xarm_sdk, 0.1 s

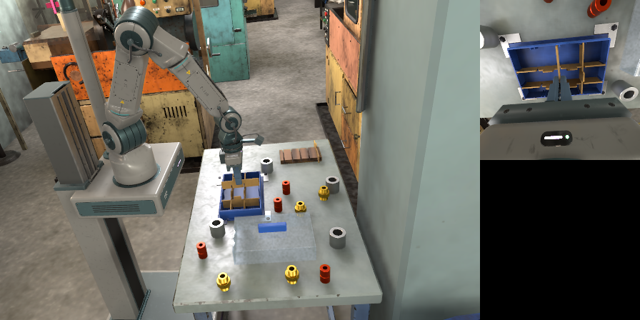R 416 -32 73, 4 0 -100, 6 -100 0, 2. Base. Camera 598 -1079 796, -14 84 -52, 99 9 -11
arm.set_servo_cartesian([416.2, -31.8, 73.3, 179.9, -2.1, 3.5])
arm.set_gripper_position(15)
base.move(0.0, 0.0, 0.0)

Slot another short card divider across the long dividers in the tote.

arm.set_servo_cartesian([416.2, -31.8, 70.3, 179.9, -2.1, 3.5])
arm.set_gripper_position(0)
